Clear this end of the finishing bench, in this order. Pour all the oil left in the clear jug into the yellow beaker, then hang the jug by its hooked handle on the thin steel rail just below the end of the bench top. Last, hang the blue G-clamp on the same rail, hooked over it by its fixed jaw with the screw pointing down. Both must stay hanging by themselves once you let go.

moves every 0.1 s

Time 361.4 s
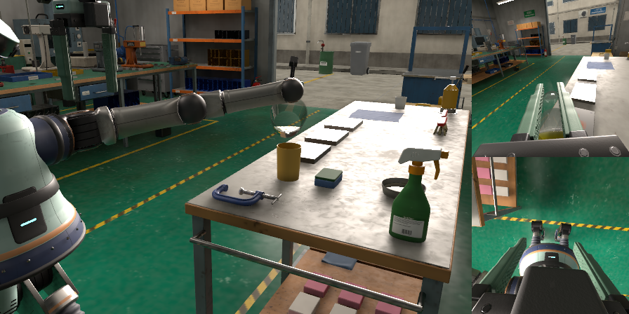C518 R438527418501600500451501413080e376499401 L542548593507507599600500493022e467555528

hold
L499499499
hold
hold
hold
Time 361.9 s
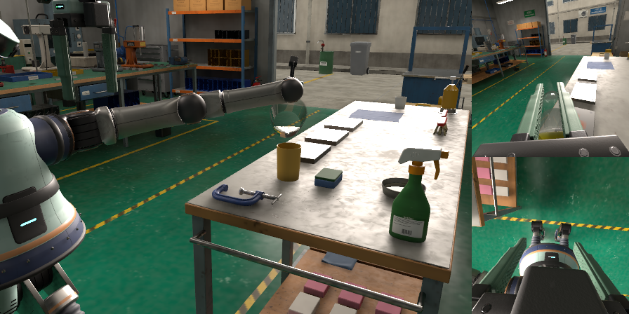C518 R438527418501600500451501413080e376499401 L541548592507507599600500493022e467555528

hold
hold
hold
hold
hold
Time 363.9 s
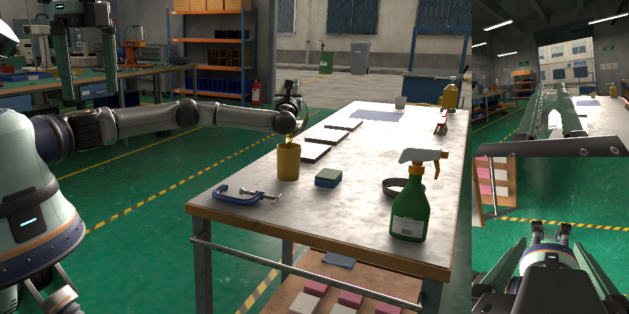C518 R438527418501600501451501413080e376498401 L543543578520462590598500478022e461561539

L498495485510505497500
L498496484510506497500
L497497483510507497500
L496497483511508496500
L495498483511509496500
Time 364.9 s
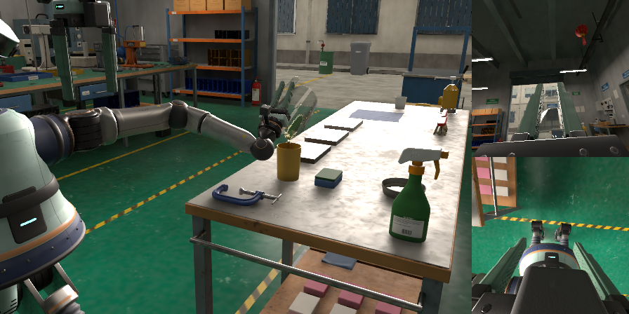C518 R438527418501600501451501413080e376498401 L538542560536429560586499449022e453565550

L489502486509510494500
L489502487509509494500
L491501491507506495500
L495500495504503497500
L498500497502502499500
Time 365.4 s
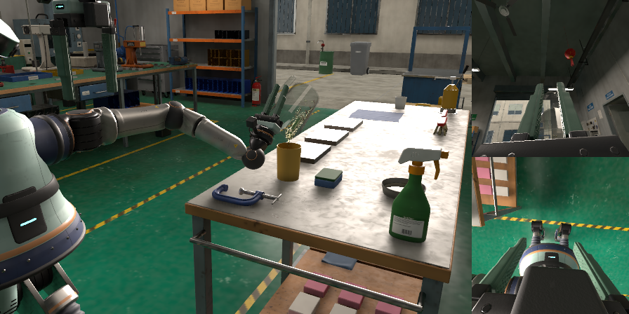C518 R438527418501600500451501413080e376498401 L533543554537419545578500437022e449566553

hold
hold
hold
hold
hold
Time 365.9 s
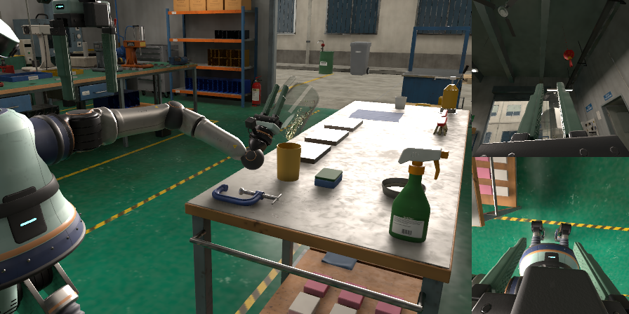C518 R438527418501600500451501413080e376498401 L533543553537419544577500436022e449566554

hold
L499499500501500499500
hold
hold
hold
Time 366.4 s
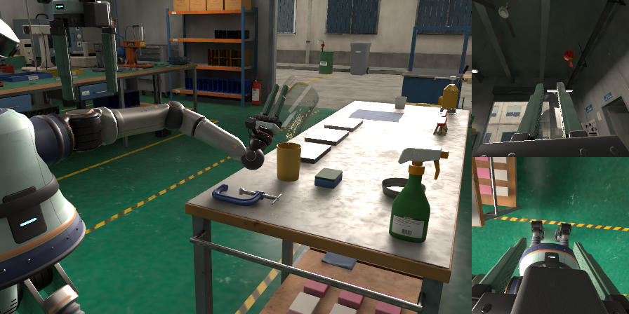C518 R438527418501600500451501413080e376498401 L533543554537418544577500436022e449566554

hold
hold
hold
hold
hold
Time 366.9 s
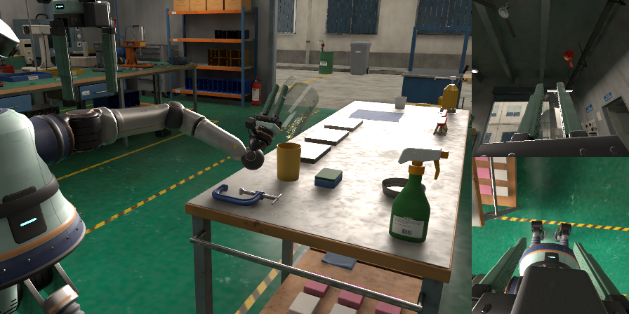C518 R438527418501600500451501413080e376498401 L533543554537418544577500436022e449566554

hold
hold
hold
hold
hold
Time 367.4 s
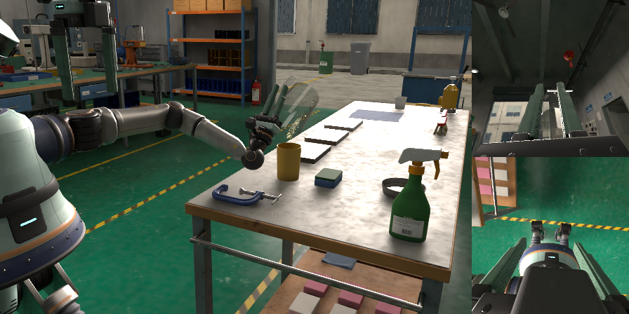C518 R438527418501600500451501413080e376498401 L533543554537418544577500436022e449566554

hold
hold
hold
hold
hold
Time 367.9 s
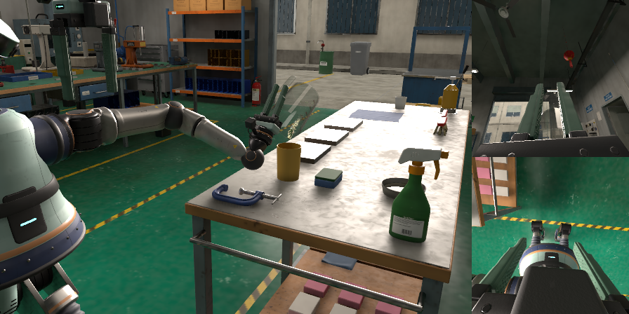C518 R438527418501600500451501413080e376498401 L533543554537418544577500436022e449566554

hold
hold
hold
hold
hold
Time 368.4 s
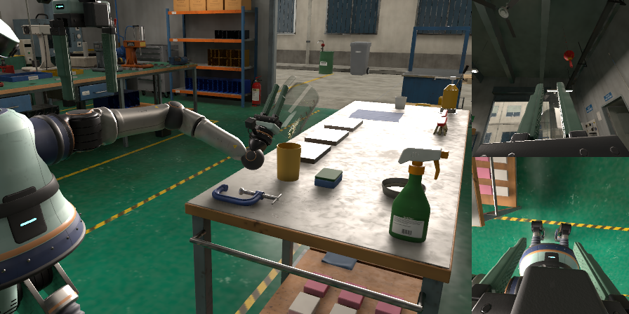C518 R438527418501600500451501413080e376498401 L533543554537418544577500436022e449566554

hold
hold
hold
hold
hold
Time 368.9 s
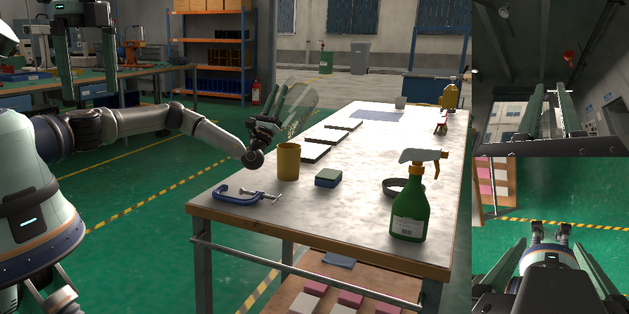C518 R438527418501600500451501413080e376498401 L533543554537418544577500436022e449566554

hold
hold
hold
hold
hold
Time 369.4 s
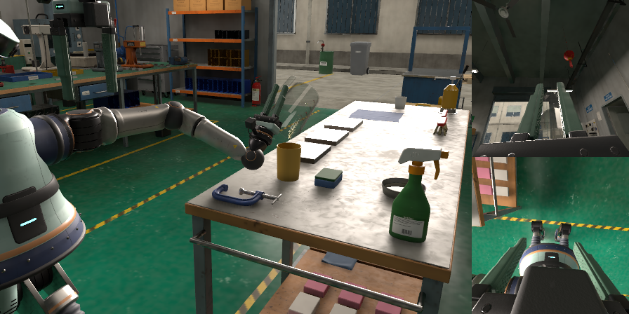C518 R438527418501600500451501413080e376498401 L533543554537418544577500436022e449566554

hold
hold
hold
hold
hold
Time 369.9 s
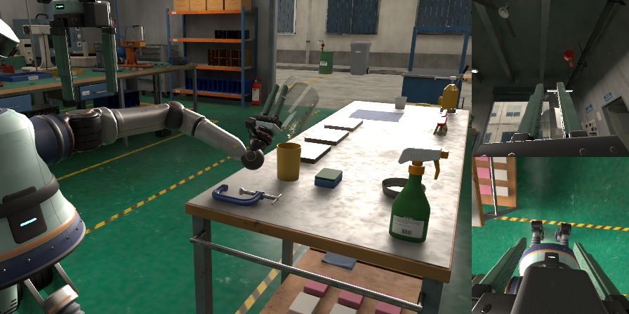C518 R438527418501600500451501413080e376498401 L533543554537418544577500436022e449566554

hold
L503499502498501502500
L507499505495501504500
L512499510491502508500
L518499513488504512500
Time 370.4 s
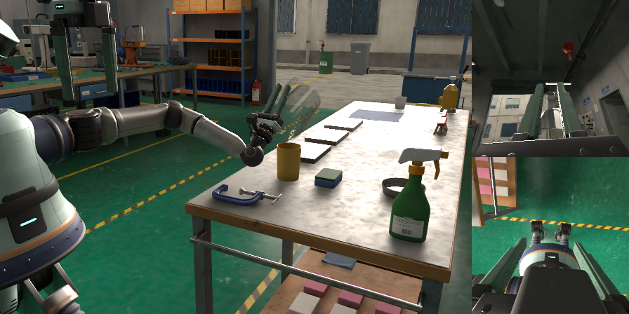C518 R438527418501600500451501413080e376498401 L536543556543425550576501435022e448565555

L521498515486505514500
L521499516485504514500
L522500515485505515500
L523501512485506515500
L524503506486508516500
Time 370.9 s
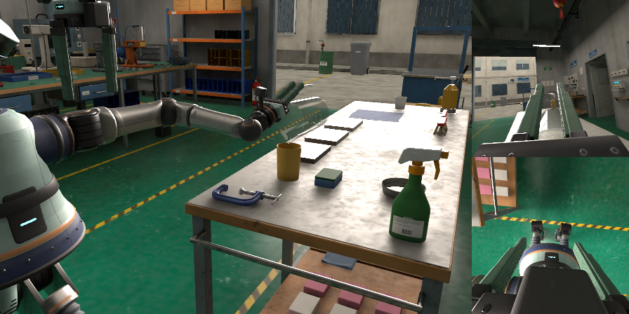C518 R438527418501600500451501413080e376498401 L548543564565457563570501428022e444564558

L527505501486511517500
L530507494487515516500
L532509487489518516500
L534510477492521514500
L533509469495523510500
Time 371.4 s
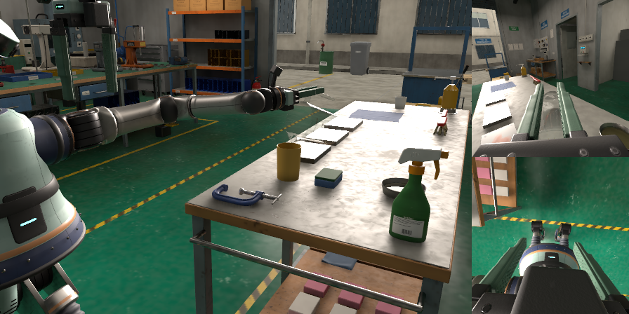C518 R438527418501600500451501413080e376498401 L565547560589494546546501411022e445562557

L531510460497525507500e506494493
L528511453498526505500e509492491
L522511448499524505500
L517512445501522507500
L511512443501518509500
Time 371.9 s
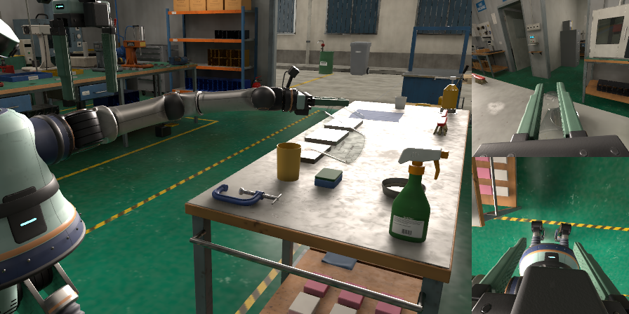C518 R438527418501600500451501413080e376498401 L579554534600507502502500400022e450558552

L504511443501514511500
L497512443502511516500
L491513444503508520500
L483513446503505522500e512479479
L477514450503502523500
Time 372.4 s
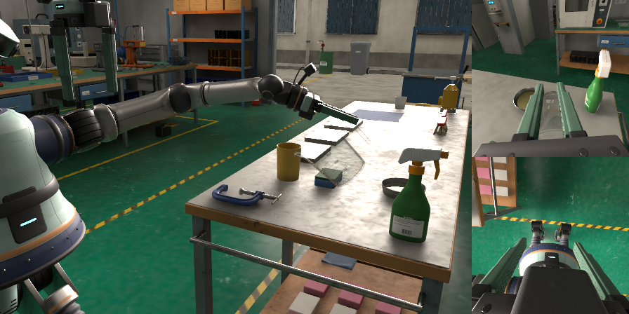C518 R438527418501600500451501413080e376499401 L576560504592538486484500401022e457550543

L473514453503499523500
L470517455503495522500
L468518459502492519500
L466520460502489518500e509484470
L466522464501487515500e508486471
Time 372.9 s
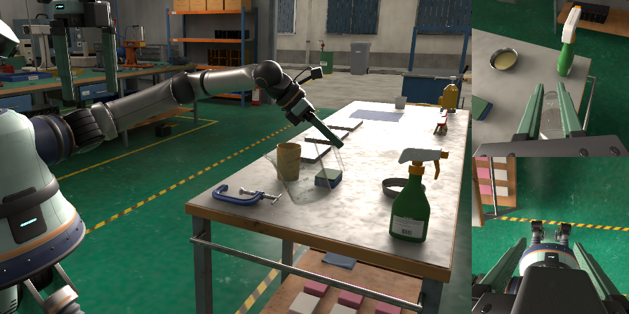C518 R438527418501600500451501413080e376499401 L560570480571570496495499400022e463541528

L466523466500485511500e507489472
L466525469500484508500e506493474
L465525469500483505500e506495472
L465526471501482502500e506497471
L465528472501482499500e506500470
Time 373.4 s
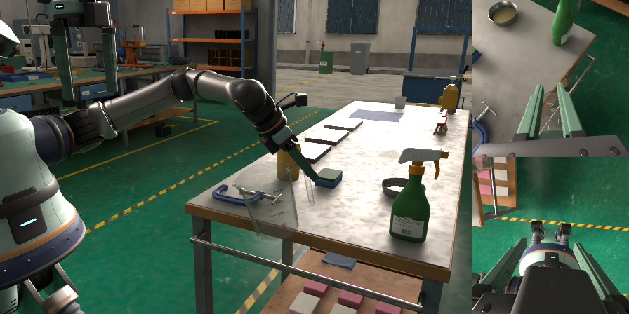C518 R438527418501600500451501413080e376499401 L541583462561578516526500403022e466537513

L465529475502483496500e505501468
L465530478504483493500e504503464
L466529482506484489500e503506460
L466532486508485486500e502511457
L470533493510487484500e501517455
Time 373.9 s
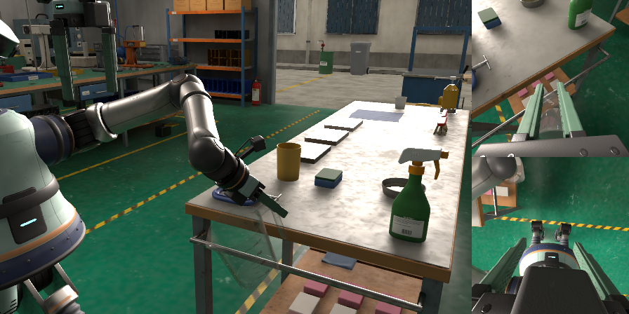C518 R438527418501600500451501413080e376499401 L524598451564566538551500414022e468540493

L476532500511489484500e500523457
L489531508510492487500e500524470
L502527513507495491500
L507520513504497495500
L506512508502498498500
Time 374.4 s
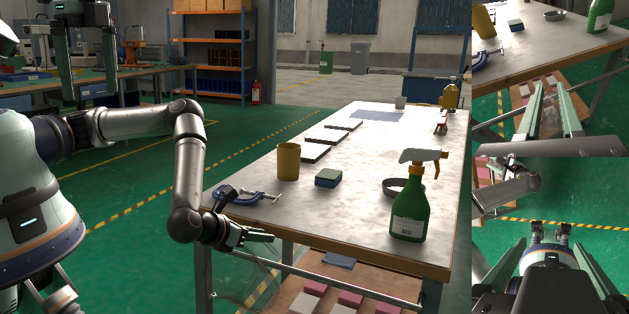C518 R438528418501600500451501413080e376499401 L518615454570540559564500423022e469551479

L504505504
hold
hold
L499500500
hold
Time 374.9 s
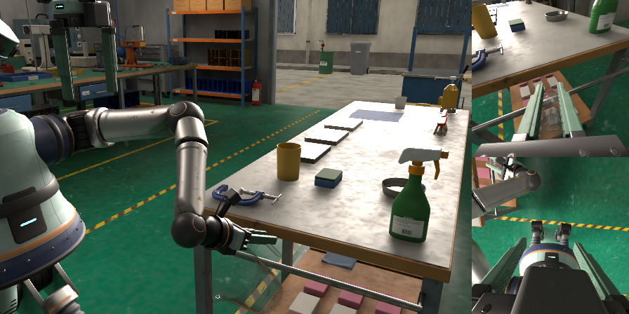C518 R438527418501600501451501413080e376499401 L518617455570540560565500424022e469552479

hold
hold
hold
hold
hold
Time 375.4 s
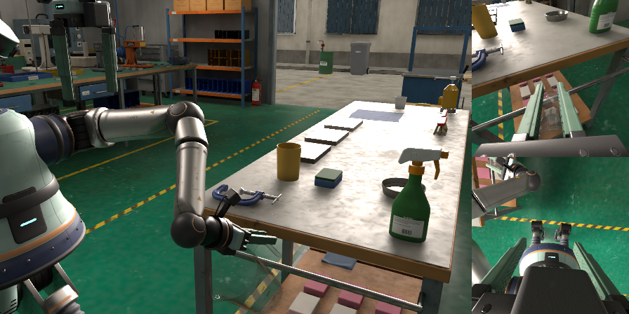C518 R438527418501600501451501413080e376499401 L518617455570540560565500424022e469553479

hold
hold
hold
L500499500500500499500
hold
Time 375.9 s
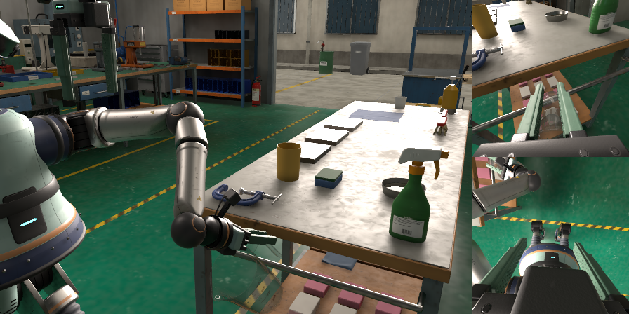C518 R438527418501600500451501413080e376499401 L518617455570539560565500424022e469553479

hold
L500500500
hold
hold
hold
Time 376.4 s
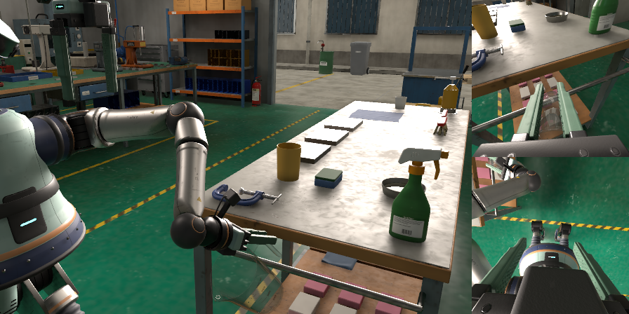C518 R438527418501600500451501413080e376499401 L518617455570539560565500424022e469553479

hold
hold
hold
L502502501
L504506503501498499500
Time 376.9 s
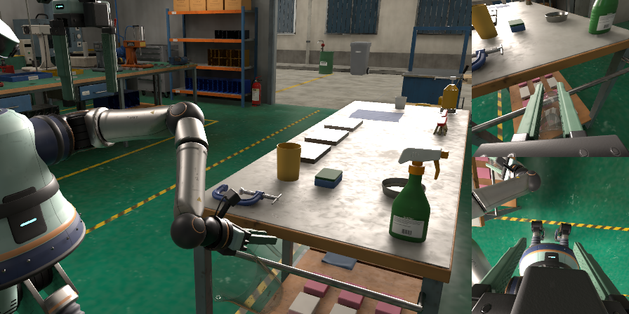C518 R438527418501600500451501413080e376499401 L519617455570539560565500424022e469553479

L508511507502496498500
L511516509502495497500
L513518510502494497500
L513520511503493497500
L513520513504493497500
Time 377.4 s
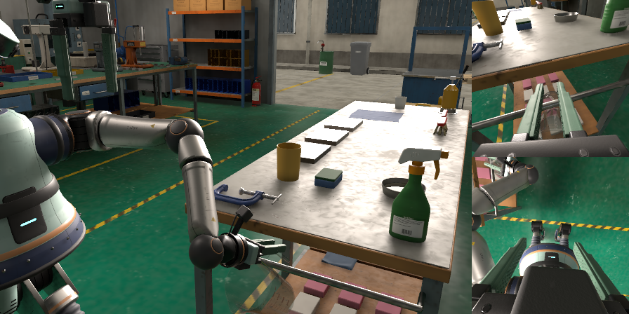C518 R438527418501600500451501413080e376499401 L525626461565532569573499432022e469563474

L512519512505494496500
L510516512505494496500e494530492
L508514510504495496500e494530496
L507512509503496497500e494526497
L505511507503497498500e493522496
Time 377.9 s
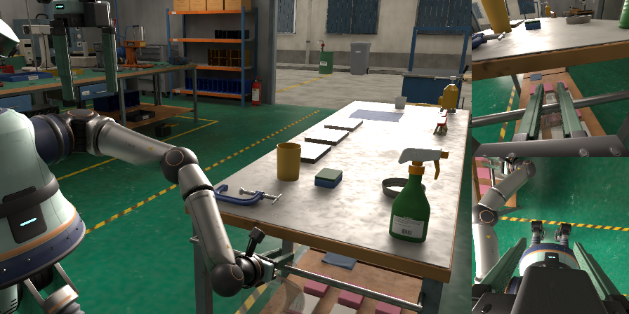C518 R438527418501600500451501413080e376498401 L530634467558522578580500440022e465579470

L503507505502498498500e495516497
L502504503501499499500
hold
L500500500
hold
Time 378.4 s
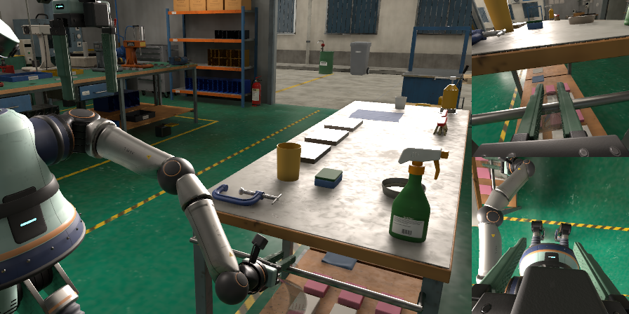C518 R438527418501600500451501413080e376498401 L531637469557520580581500442022e464584469

hold
hold
hold
hold
hold
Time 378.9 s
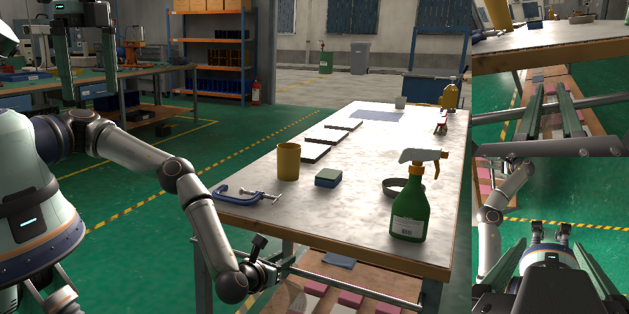C518 R438527418501600500451501413080e376499401 L531637469557520580582500442022e464584469

hold
L500500500500500499533
hold
hold
hold
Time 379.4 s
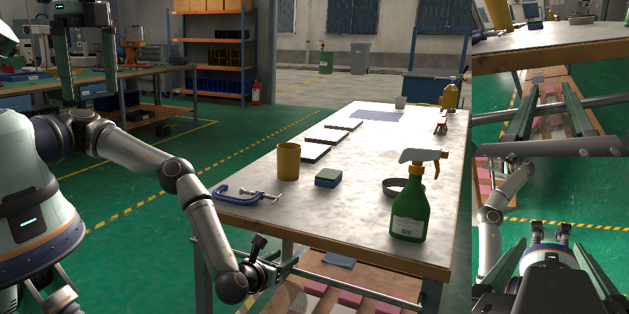C518 R438527418501600500451501413080e376498401 L531637469557519580582499442039e464584469

hold
L500500500
hold
L498498496
L494496491
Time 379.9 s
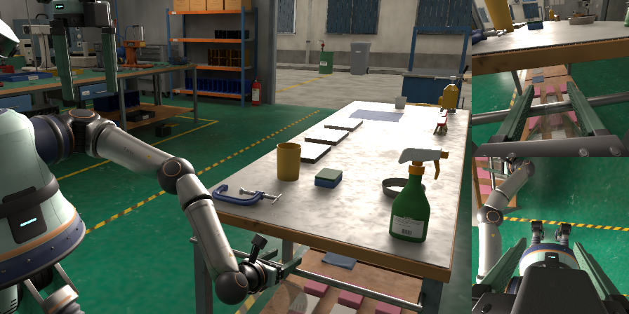C518 R438527418501600500451501413080e376499401 L530636468557519580582499442055e464584469

L488493482
L483490475500499501500
L489490472495502502500
L499493474488505502500
L508494483481506502500
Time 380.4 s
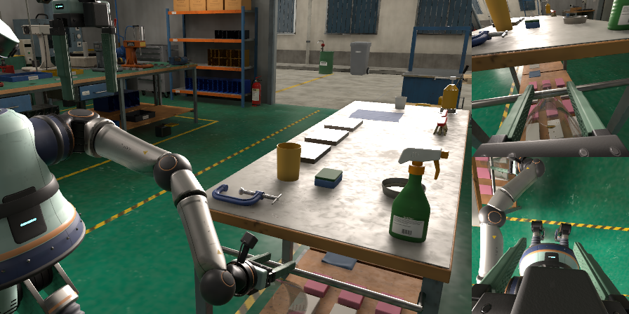C518 R438527418501600501451501413080e376499401 L526632456559527576580496440055e463579465

L513493491476505502500
L510487503473502501500
L501482514472499500500
L493478523472495499500e513468565
L486476528473492499500e506473565
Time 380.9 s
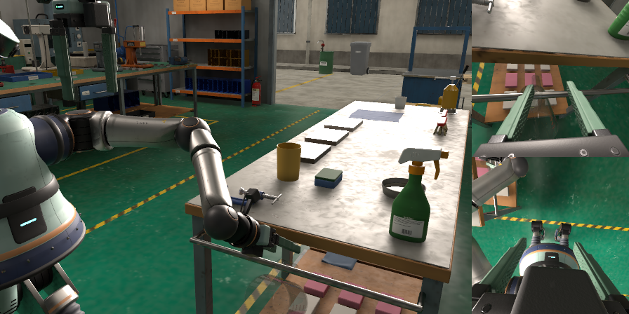C518 R438527418501600501451501413080e376499401 L528624459561560553578466448055e473562491

L481475531475490499500
L479476533476487500500
L478479534477485500500
L477480535477484500500
L478484536477484500500
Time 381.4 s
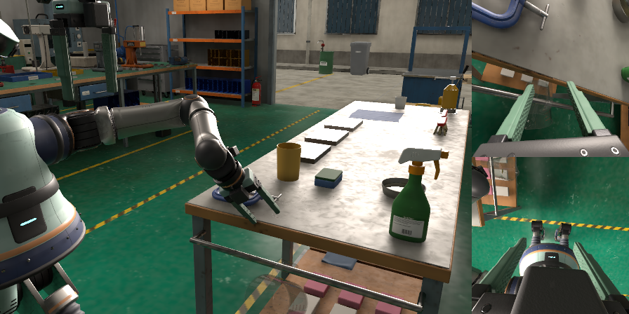C518 R438527418501600501451501413080e376498401 L517611476552579533585449488055e468556526

L479488535478483501500
L480491534479482501500
L480493533479482501500
L482496530479482501500
L483497528478482501500
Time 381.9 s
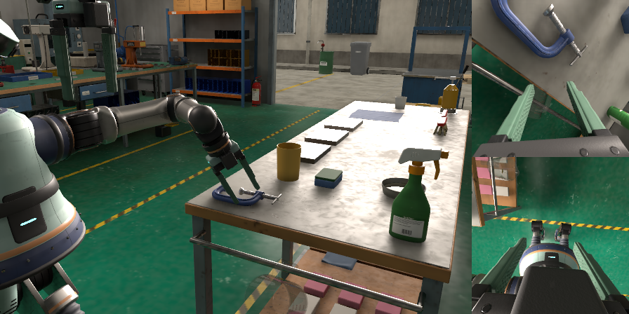C518 R438527418501600501451501413080e376498401 L506606494545588513581454536055e450560552

L484499525478482501500
L484500523478483501500
L485501520478483501500
L486502518478483501500e455519521
L488504517478484501500e456520517
